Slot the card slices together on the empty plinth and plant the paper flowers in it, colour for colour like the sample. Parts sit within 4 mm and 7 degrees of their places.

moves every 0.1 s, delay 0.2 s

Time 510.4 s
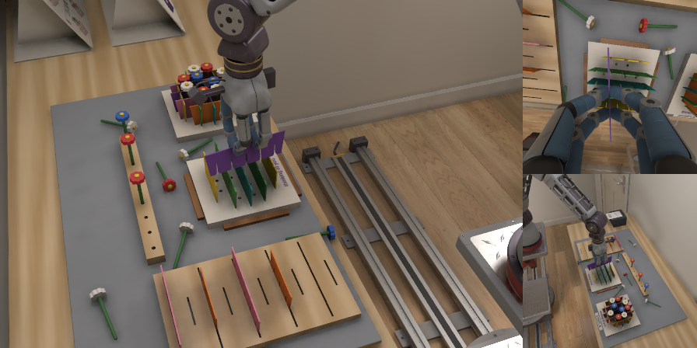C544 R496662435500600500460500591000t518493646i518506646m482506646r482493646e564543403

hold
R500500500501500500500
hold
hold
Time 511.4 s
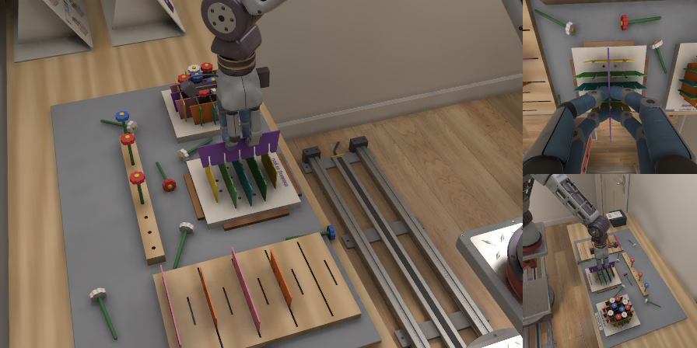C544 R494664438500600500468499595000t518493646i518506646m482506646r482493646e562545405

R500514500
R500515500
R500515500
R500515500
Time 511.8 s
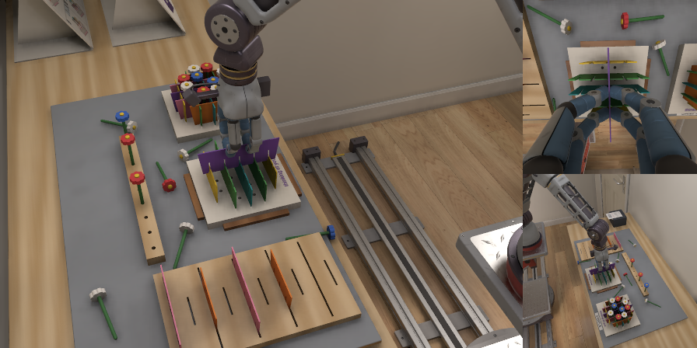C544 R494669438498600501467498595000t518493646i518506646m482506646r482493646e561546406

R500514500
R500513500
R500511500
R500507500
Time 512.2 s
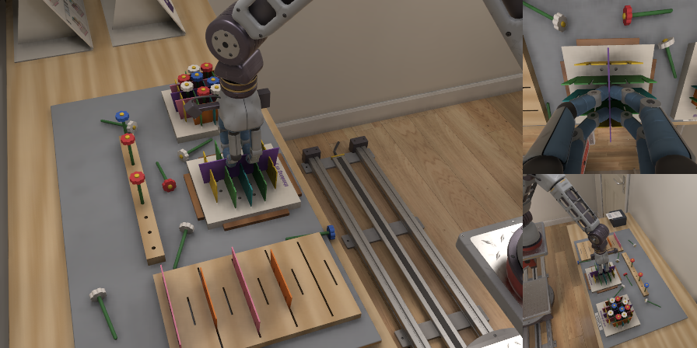C544 R494675438498600501467498595000t518493646i518506646m482506646r482493646e558548407

hold
hold
Rt500508496i500490495m500489494r500511495
Rt500503499i500496499m500496499r500504499
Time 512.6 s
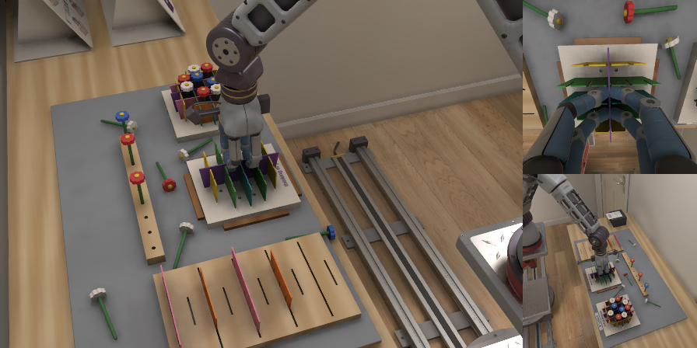C544 R494677439498600501467498595000t518493646i518506646m482506646r482493646e557550408

Rt500499500i500501500m500501500r500499500
hold
Rt500499500
Rt500499500i500500499m500501500r500499500
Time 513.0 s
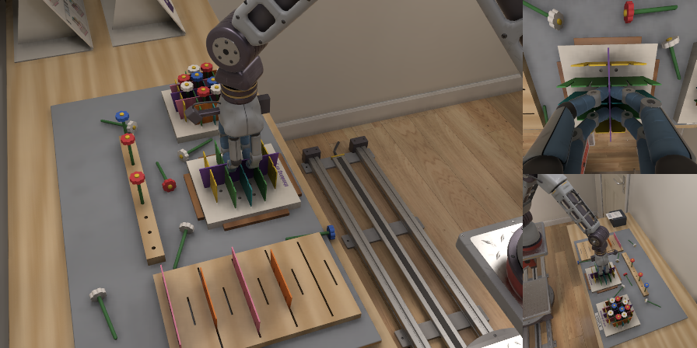C544 R494677438498600501467498595000t518492646i518508647m482508647r482492647e557550408

Rt500497500i500503500m500503500r500497500
Rt500495500i500506500m500506500r500495500
Rm500505500
hold
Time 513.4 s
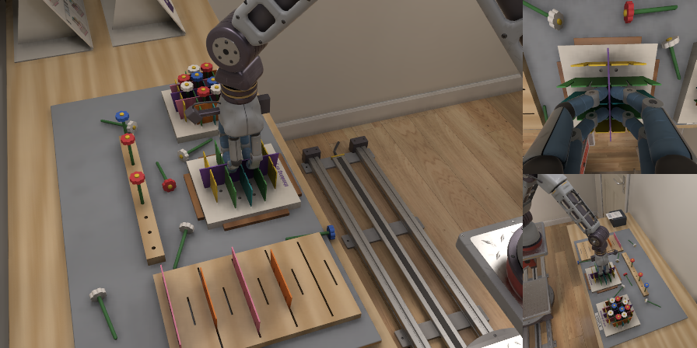C544 R494677439498600501467498595003t518490646i518509646m482509646r482490646e557550408

hold
hold
R501489496
R501480490500497500500t500499500i500501500m500501500r500499500
R502479474500483500500
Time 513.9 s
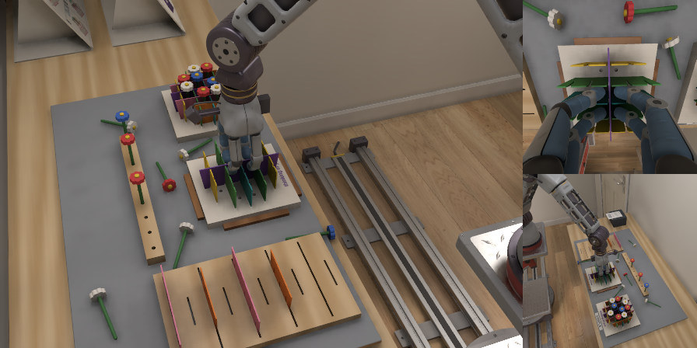C544 R494677438498600501467498595012t518486646i518514646m482514647r482486646e557550408

R502488457500467500500m500501500r500499500
R503494442500456499500
R503499436500453499500
R503502433500452499500
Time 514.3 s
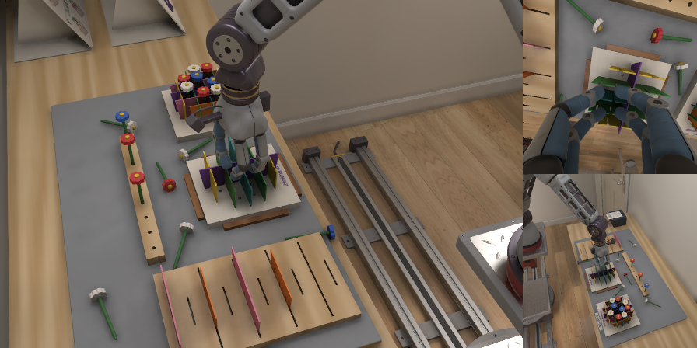C544 R495670426498600501441498581013t518485646i518515646m482514647r482485647e561545402

R504502433499452499500
R504501432499452499500
R504502434499453499500
R503504442499457500500
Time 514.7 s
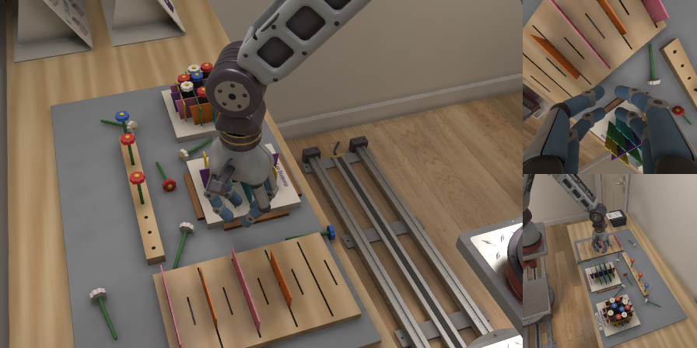C544 R497671399499600500404499526013t518485646i518515646m482515647r482485647e562541389

R503508454499464500500
R502512471500478500500
R501514484500491499500
R500510495
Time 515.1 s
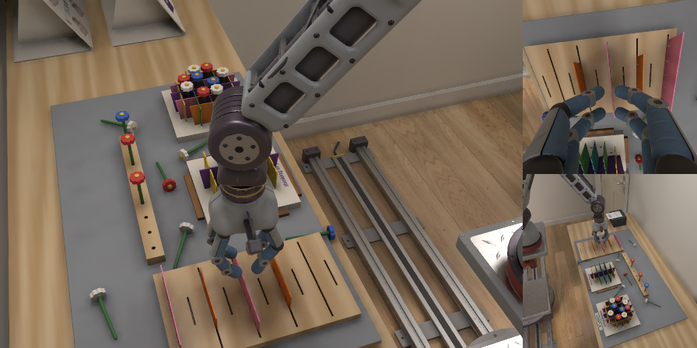C544 R498673377499600500404499471013t518485646i518515646m482515647r482485647e562540378

hold
hold
R500500500
hold
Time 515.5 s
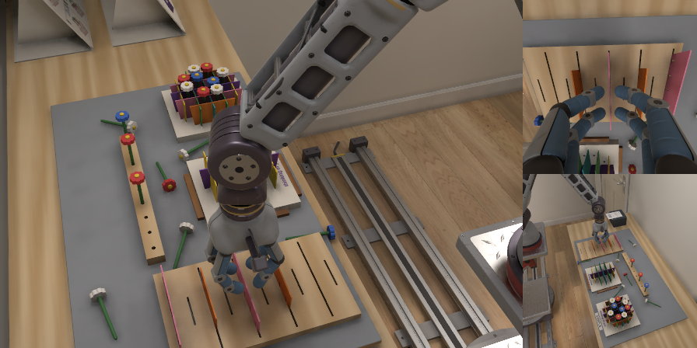C544 R498676375500600500405500468013t518485646i518515646m482515647r482485647e559542376

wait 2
R500506500
R500512500500500501500t500501500i500499500m500498500r500502500
R500515500t500505500i500495500m500495500r500505500
R500511500
R500507500t500505500i500495500m500495500r500505500
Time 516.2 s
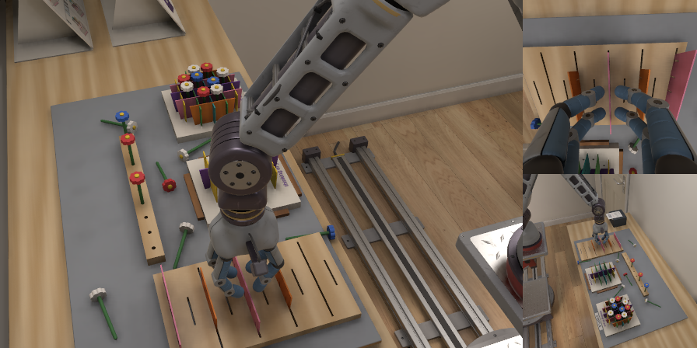C544 R498679375499600500405499468013t518486646i518514646m482514647r482486647e558543376

Rt500505500i500495500m500495500r500505500
Rt500505500i500495500m500495500r500505500
R500500500t500504500i500495500m500495500r500505500
Rt500502499i500496498m500495498r500504498
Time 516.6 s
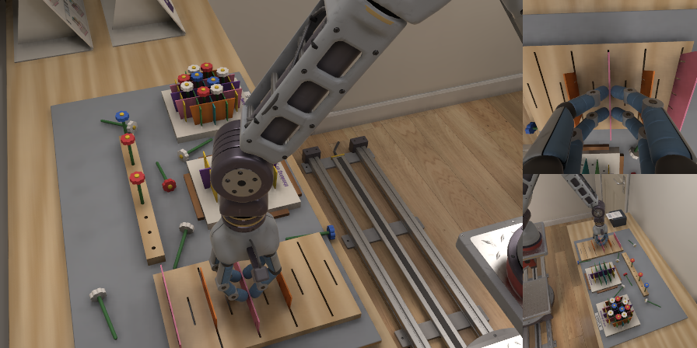C544 R498682375499600500405499468001t518492647i518509647m482508647r482492647e556544376

Rt500507496i500490494m500489494r500510494
Rt500511494i500484491m500483491r500516491
hold
Rm500485492
hold
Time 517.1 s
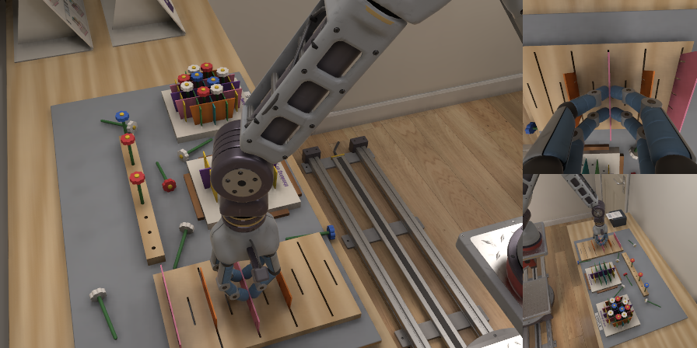C544 R498682375499600500405499468000t518494646i518507646m482506646r482494646e556544376

hold
R500491500
R500480500
R500468501
R499463504500502500500
R498465520500513500500
R497474538500525499500
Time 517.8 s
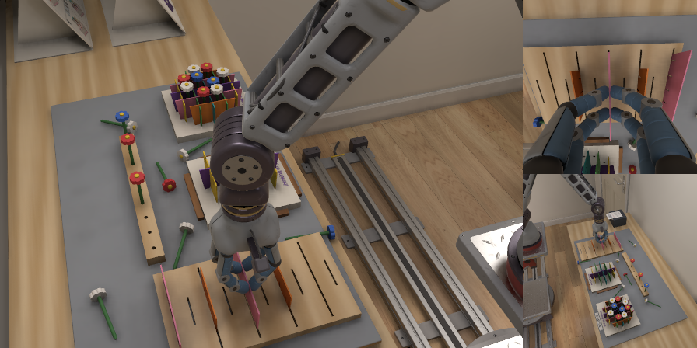C544 R498675375499600500405499468000t518494646i518507646m482506646r482493646e561541376

R496485554500535499500
R495493559500538500500
R495497562500540500500
R495497562500540500500
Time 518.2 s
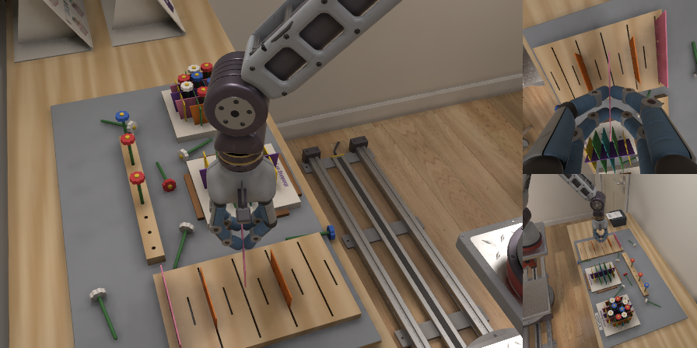C544 R497664388499600500400499497000t518494646i518507646m482506646r482493646e567537382

R495497562500540500500
R495497561501539500500
R495498561501539500500
R495498560501539500500
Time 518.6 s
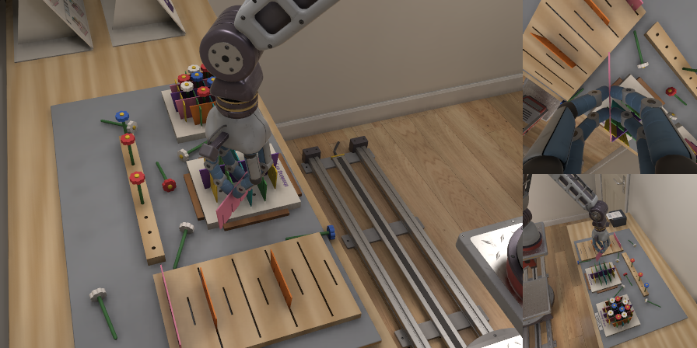C544 R495662413499600499414500550000t518494646i518507646m482506646r482493646e565540393

R495499554500536500500
R496500544500530500500
R498505529500519500500
R499508516501509500500
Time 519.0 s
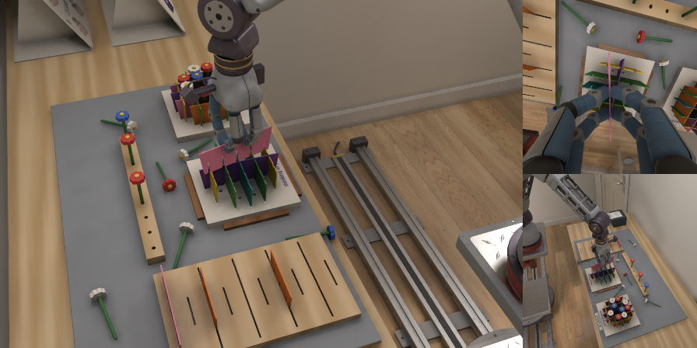C544 R493661437499600500451500587000t518494646i518507646m482506646r482493646e563544404

R499508505
hold
hold
R500500500
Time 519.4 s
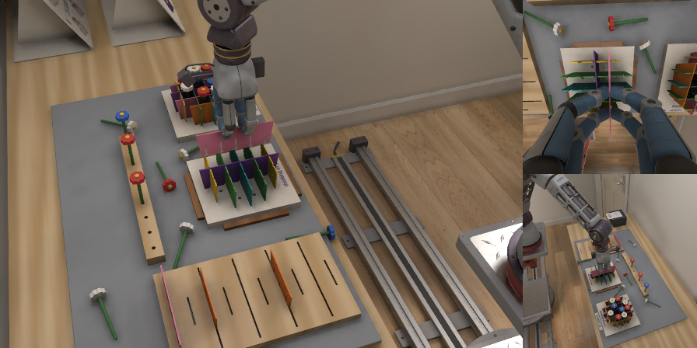C544 R492664445499600500468500595000t518494646i518507646m482506646r482493646e561547409

hold
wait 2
R499504500
R499508500500499500500
R499513500
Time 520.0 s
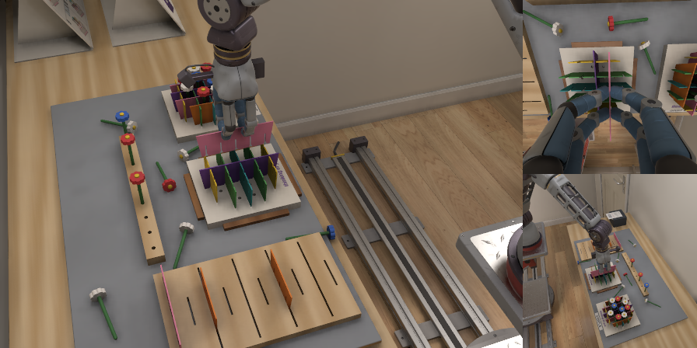C544 R492664445499600500468499595000t518494646i518507646m482506646r482493646e560547409

R500514500
R500515500
R500515500
R500515500
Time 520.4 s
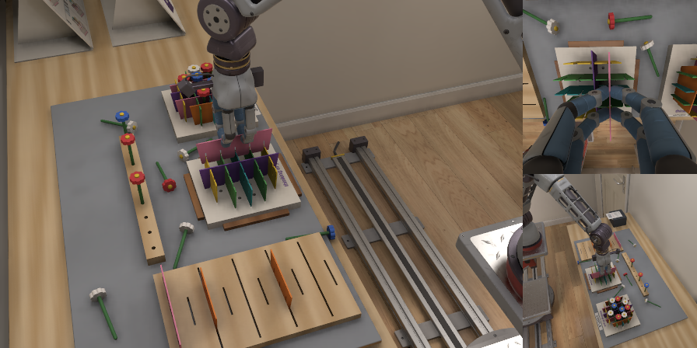C544 R491669445499600500467500594000t518494646i518507646m482506646r482493646e558549410

R500514500
R500513500
R500512500
hold
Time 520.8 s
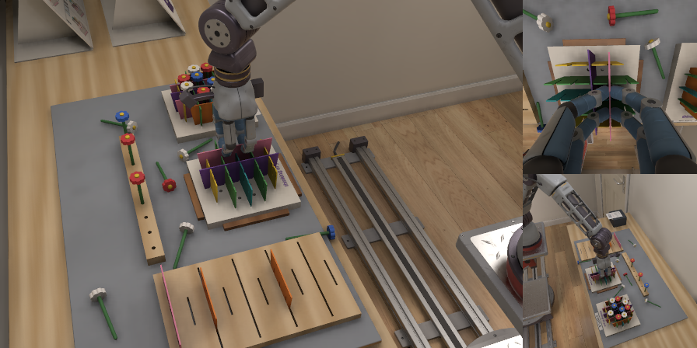C544 R491675445499600500467500594000t518494646i518507646m482506646r482493646e556551411

R500502499
R500500500
hold
hold
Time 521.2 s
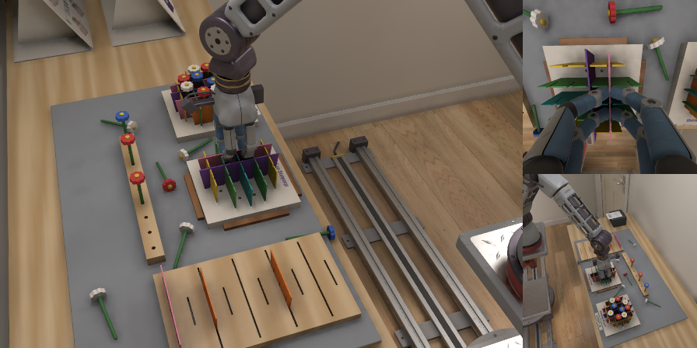C544 R491677445499600500467500594000t518494646i518507646m482506646r482494646e555553412

Rt500506497i500491496m500491496r500509496
Rt500501499i500498499m500498499r500502499
Rt500499500i500501500m500501500r500499500
hold
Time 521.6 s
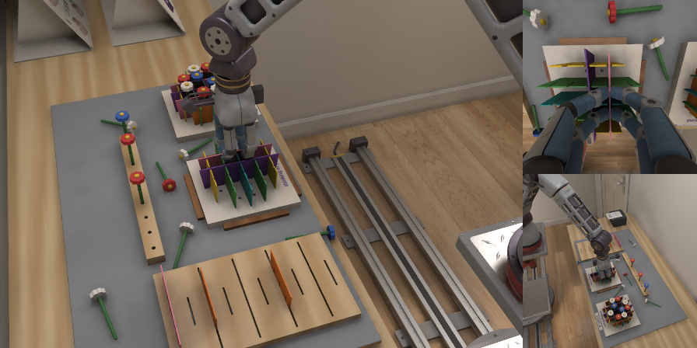C544 R492677445499600500467500594000t518494646i518507646m482507646r482493646e555553412

Rt500499500i500501500m500501500r500499500
hold
Rt500496500i500504500m500504500r500496500
Rt500495500i500505500m500505500r500495500
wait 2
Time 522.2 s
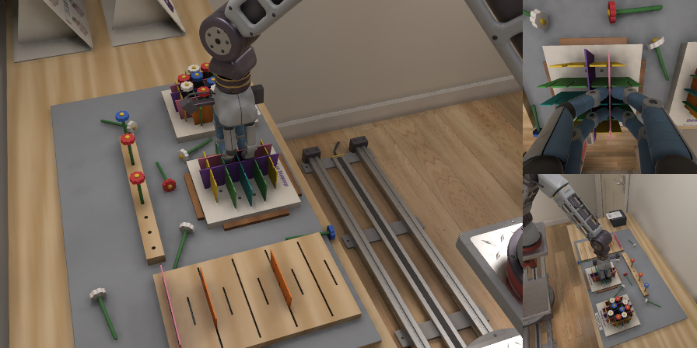C544 R492677445499600500467500594002t518491646i518509646m482509646r482491646e555553412

Rt500499500
hold
hold
R499490497
R498481493500498500500t500499500i500501500m500501500r500498500
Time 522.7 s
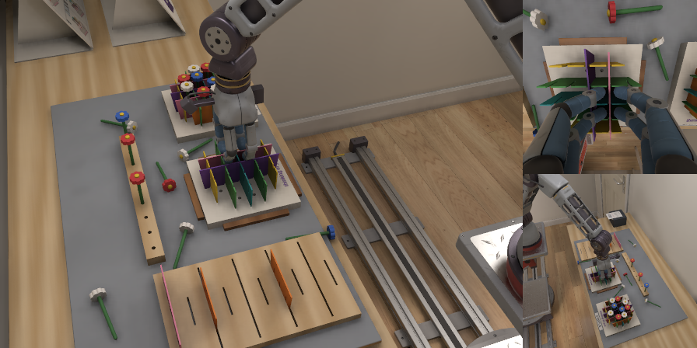C544 R492677445499600500467500594011t518486646i518514646m482513647r482487646e555553412

R494479478500488500500
R490487463500478500500t500499500
R486493449500470500500m500501500
R485498444500467500500
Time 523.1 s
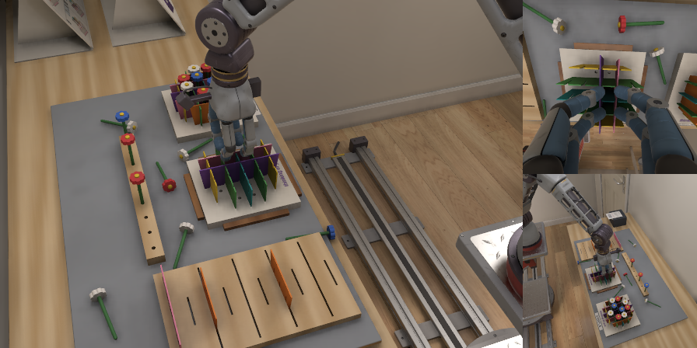C544 R490671439499600500457499590013t518486646i518514646m482514647r482485646e557550409

R484501440499466500500
R484501440499466500500
R484501440500467500500
R484501441500467500500
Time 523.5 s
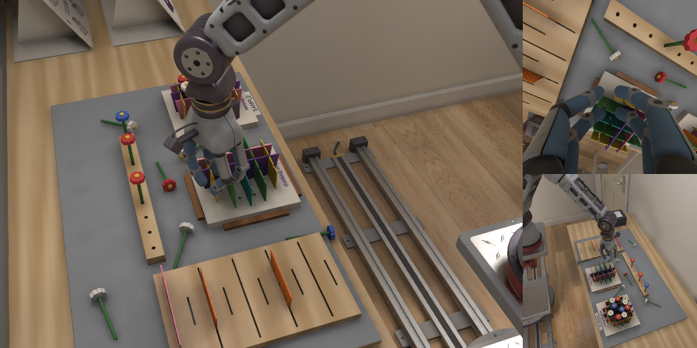C544 R484670416499600500422499563013t518485646i518515646m482515647r482485646e555548398

R484502441500466500500
R483502441499466500500
R484501440499467500500
R484501442499468500500
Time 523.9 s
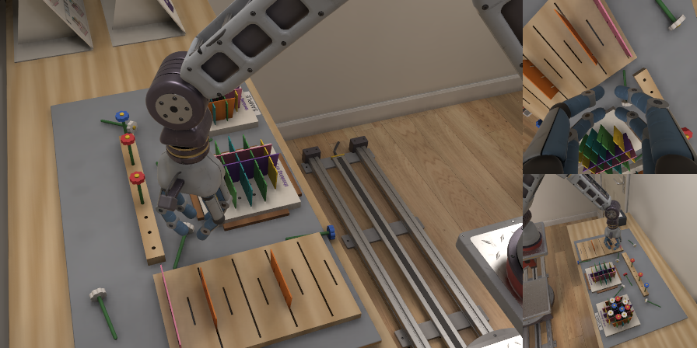C544 R478671392499600500402499520013t518485646i518515646m482515647r482485646e552548386

R486504449500470500500
R489509459500475500500
R493512475500485500500
R496513488
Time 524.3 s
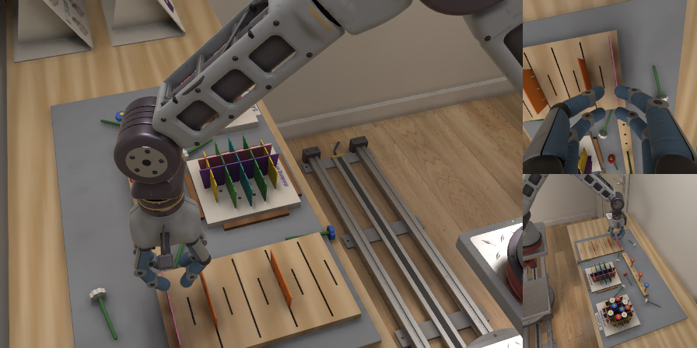C544 R472672370500600500403500477013t518485646i518515646m482515647r482485646e547551375

R499509497
hold
hold
hold
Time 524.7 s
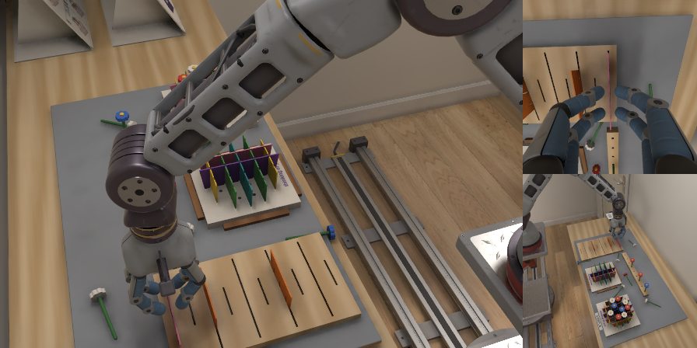C544 R471676365500600500405500468013t518485646i518515646m482515647r482485646e544554372

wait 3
R500506500
R500512501t500501500i500499500m500498500r500501500
R500515501500499500500t500505500i500496500m500495500r500504500
R500511501
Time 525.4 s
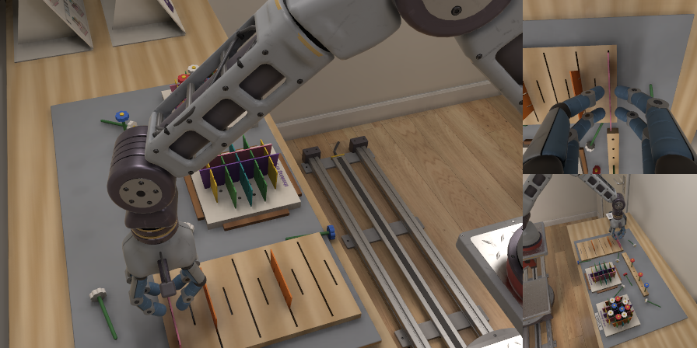C544 R471677365500600500405500468013t518485646i518515646m482515647r482485646e544554372

R500507500t500505500i500495500m500495500r500504500
Rt500505500i500495500m500495500r500505500
Rt500505500i500495500m500495500
Rt500504500i500495500m500495500r500505500
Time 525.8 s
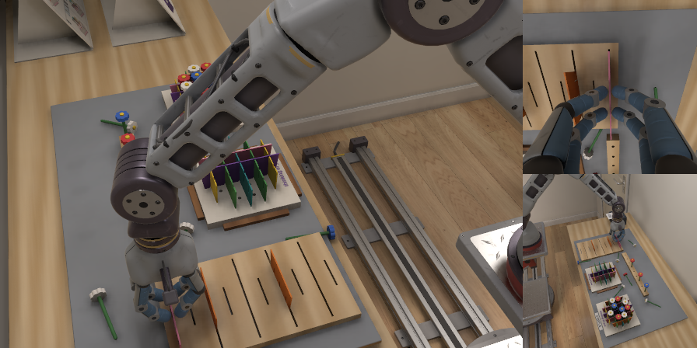C544 R471682366500600500405500468003t518491646i518510646m482510647r482489646e542557372

Rt500499500i500499500m500499500r500505500
Rt500504498i500494497m500493497r500505498
Rt500509496i500488494m500487494r500511495
Rt500513493i500483491m500482490r500515491
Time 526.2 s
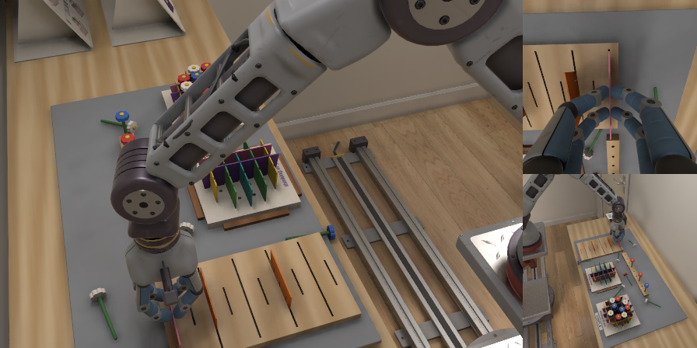C544 R471681366500600500405499468000t518492647i518508647m482508648r482492647e542557372

Rt500512494i500484492m500483491
hold
Rr500514493
R500495500
R500485500
R501473504500503500500
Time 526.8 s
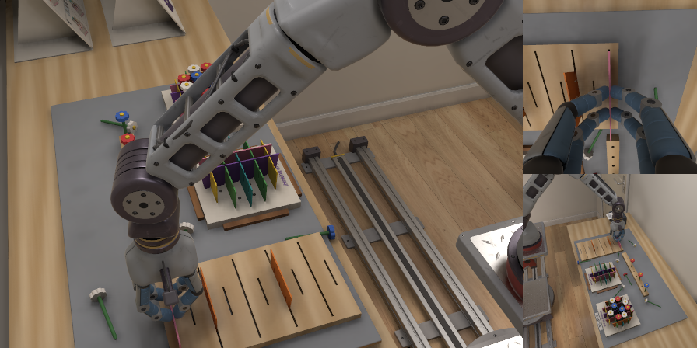C544 R471682366500600500405499467000t518494646i518507646m482506646r482494646e542557372

R504463510500507500500
R510466525500517500500
R517478544500530500500
R523490559500540500500
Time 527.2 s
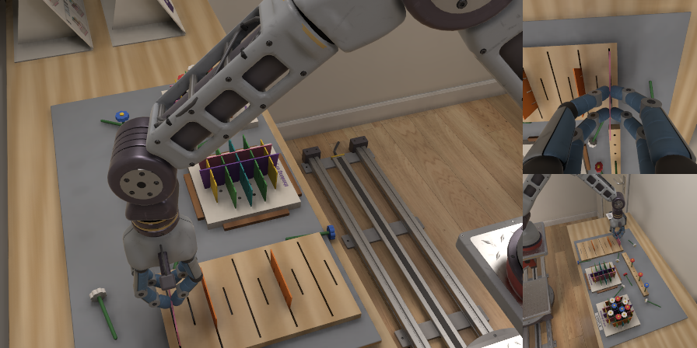C544 R472672367499600500404499471000t518494646i518507646m482506646r482493646e546552373

R525493563500543500500
R525493563500544499500
R524493563500543499500
R525493563500543500500
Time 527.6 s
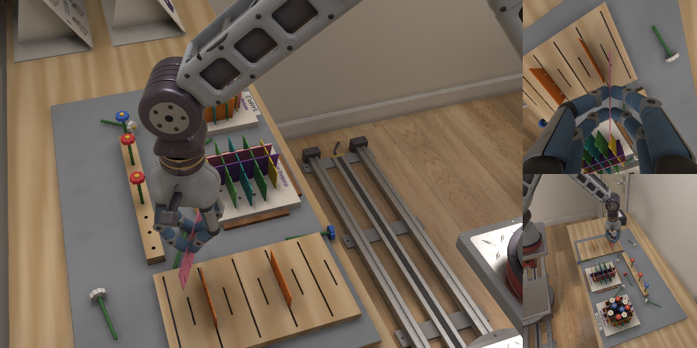C544 R480666388499600499402499520000t518494646i518507646m482506646r482493646e555545383

R525493562501543500500
R524494559501541499500
R521495553501538499500
R516499541500529500500
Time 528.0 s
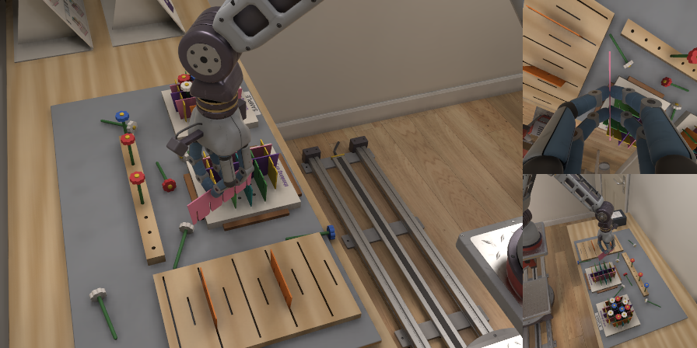C544 R489663413499600499431500572000t518494646i518507646m482506646r482493646e561542394

R510506525500517500500
R505508512501507500500
R502505504501502500500
R500501501
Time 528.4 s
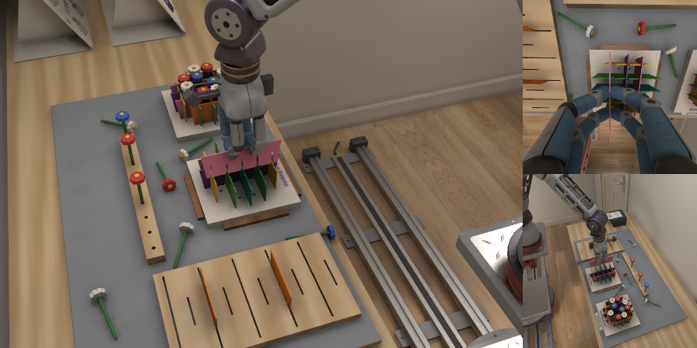C544 R496663431499600499466501594000t518494646i518507646m482506646r482493646e564542401

hold
hold
hold
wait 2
R500504499501499500500
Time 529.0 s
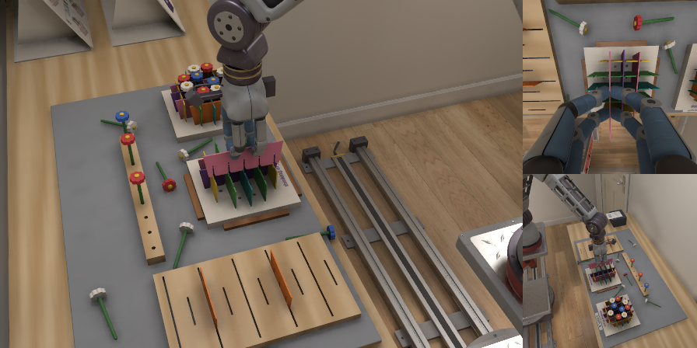C544 R496664432499600500467500595000t518494646i518507646m482506646r482493646e564542402

R500509499501498500500
R500513499
R500515500
R500516500
R500515500
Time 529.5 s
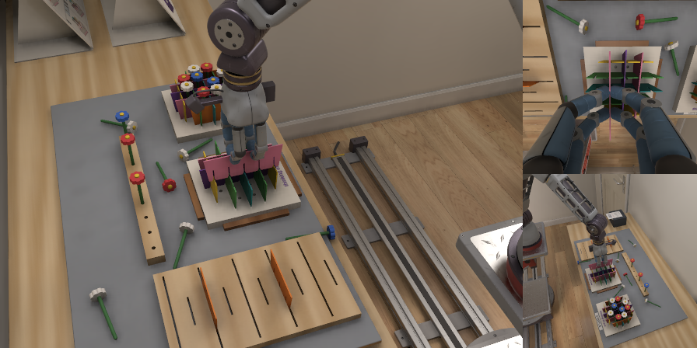C544 R496667432499600501466499594000t518494646i518507646m482506646r482493646e563543402

R500514500
R500514500
R500513500
R500511500
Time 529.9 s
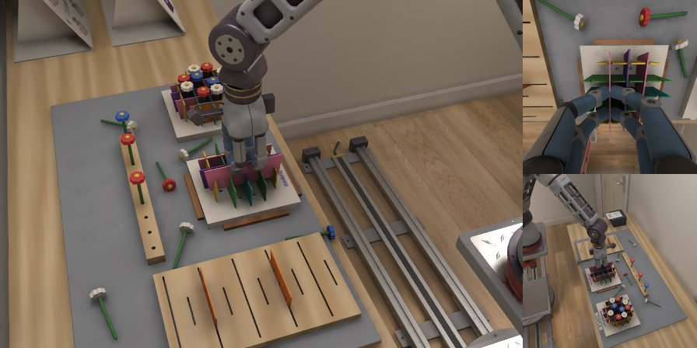C544 R496673432499600501466499594000t518494646i518507646m482506646r482493646e560546403

R500507500
hold
hold
Rt500508496i500488494m500488494r500511495
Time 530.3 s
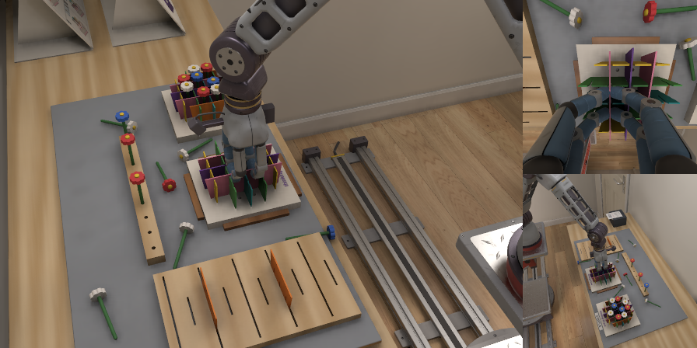C544 R496677432499600501466499594000t518494646i518507646m482506646r482493646e557548404

Rt500503499i500496499m500496499r500504499
Rt500499500i500501500m500501500r500499500
hold
hold
Rt500499499i500501499m500501499r500499499
